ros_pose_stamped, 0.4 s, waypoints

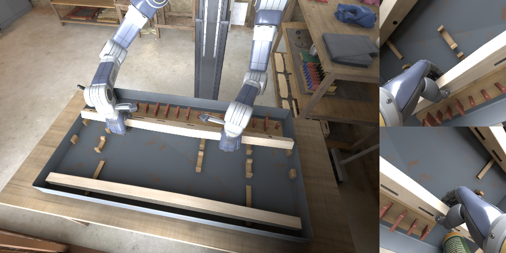R 415 -285 85, -73 -1 -68, 68 1 -73, 30, tips 15 24 124, 21 69 125, 4 69 125, -12 70 122, -28 67 110. L 415 129 85, -73 0 -68, -68 0 73, 30, tips 15 -24 124, 20 -69 125, 4 -70 125, -13 -71 121, -28 -69 109. Base. Camera 872 75 744, -58 -12 -80, -19 98 -1
right_pose: {position: {x: 0.4146, y: -0.2852, z: 0.0845}, orientation: {x: -0.645, y: -0.652, z: 0.282, w: 0.281}}
right_gripper: {position: 0.0302}
right_thumb: {thumb_x: 0.0150, thumb_y: 0.0240, thumb_z: 0.1243}
right_index: {index_x: 0.0208, index_y: 0.0688, index_z: 0.1252}
right_middle: {middle_x: 0.0036, middle_y: 0.0695, middle_z: 0.1249}
right_ring: {ring_x: -0.0122, ring_y: 0.0703, ring_z: 0.1219}
right_little: {little_x: -0.0279, little_y: 0.0665, little_z: 0.1095}
left_pose: {position: {x: 0.4146, y: 0.1285, z: 0.0849}, orientation: {x: 0.649, y: -0.648, z: -0.281, w: 0.282}}
left_gripper: {position: 0.0301}
left_thumb: {thumb_x: 0.0149, thumb_y: -0.0242, thumb_z: 0.1241}
left_index: {index_x: 0.0202, index_y: -0.0690, index_z: 0.1252}
left_middle: {middle_x: 0.0043, middle_y: -0.0696, middle_z: 0.1250}
left_ring: {ring_x: -0.0129, ring_y: -0.0707, ring_z: 0.1212}
left_little: {little_x: -0.0280, little_y: -0.0685, little_z: 0.1089}
base: {forward: 0.0000, left: 0.0000, turn_left: 0.000}

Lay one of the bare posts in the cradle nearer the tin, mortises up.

right_pose: {position: {x: 0.4143, y: -0.2832, z: 0.0825}, orientation: {x: -0.643, y: -0.644, z: 0.293, w: 0.294}}
right_gripper: {position: 0.0161}
right_thumb: {thumb_x: 0.0190, thumb_y: 0.0603, thumb_z: 0.1099}
right_index: {index_x: 0.0202, index_y: 0.0489, index_z: 0.1191}
right_middle: {middle_x: 0.0040, middle_y: 0.0598, middle_z: 0.1218}
right_ring: {ring_x: -0.0117, ring_y: 0.0648, ring_z: 0.1207}
right_little: {little_x: -0.0278, little_y: 0.0662, little_z: 0.1095}
left_pose: {position: {x: 0.4123, y: 0.1301, z: 0.0829}, orientation: {x: 0.646, y: -0.640, z: -0.291, w: 0.296}}
left_gripper: {position: 0.0158}
left_thumb: {thumb_x: 0.0192, thumb_y: -0.0599, thumb_z: 0.1099}
left_index: {index_x: 0.0199, index_y: -0.0496, index_z: 0.1193}
left_middle: {middle_x: 0.0041, middle_y: -0.0595, middle_z: 0.1220}
left_ring: {ring_x: -0.0125, ring_y: -0.0655, ring_z: 0.1199}
left_little: {little_x: -0.0285, little_y: -0.0674, little_z: 0.1089}
base: {forward: -0.0001, left: 0.0002, turn_left: 0.000}
